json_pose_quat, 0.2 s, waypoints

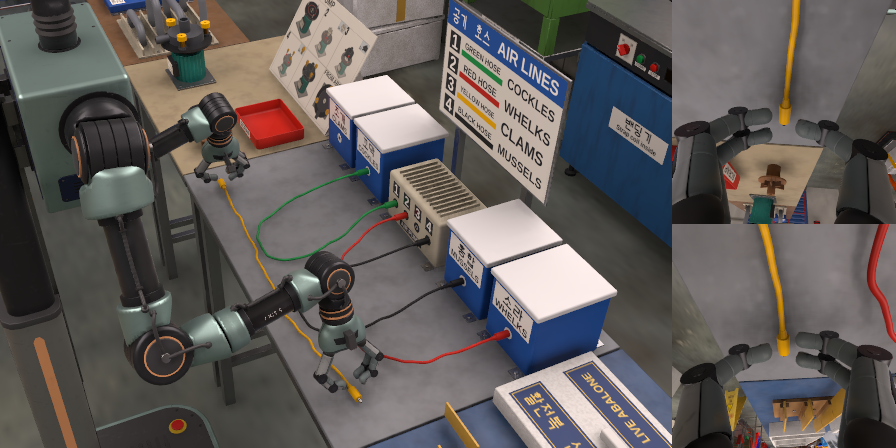R 398 -428 22, 7 -29 -95, 100 7 5, 22, tips 0 -20 129, 12 19 131, -12 19 130. L 386 289 34, 6 29 -96, -100 4 -5, 22, tips 0 20 129, 12 -19 130, -12 -19 131. Base. Camera -55 -1334 1202, 33 71 -62, 91 -42 0
{"right": {"position": [0.398, -0.428, 0.022], "rotation": [0.125, 0.675, 0.722, -0.083], "gripper": 0.022, "thumb": [0.000, -0.020, 0.129], "index": [0.012, 0.019, 0.131], "middle": [-0.012, 0.019, 0.130]}, "left": {"position": [0.386, 0.289, 0.034], "rotation": [0.125, -0.688, 0.710, 0.083], "gripper": 0.022, "thumb": [0.000, 0.020, 0.129], "index": [0.012, -0.019, 0.130], "middle": [-0.012, -0.019, 0.131]}, "base": [0.000, 0.000, 0.000]}

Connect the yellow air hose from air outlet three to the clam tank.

{"right": {"position": [0.398, -0.432, 0.006], "rotation": [0.126, 0.675, 0.722, -0.083], "middle": [-0.012, 0.020, 0.131]}, "left": {"position": [0.386, 0.294, 0.011], "rotation": [0.126, -0.685, 0.712, 0.082], "index": [0.012, -0.020, 0.130]}}
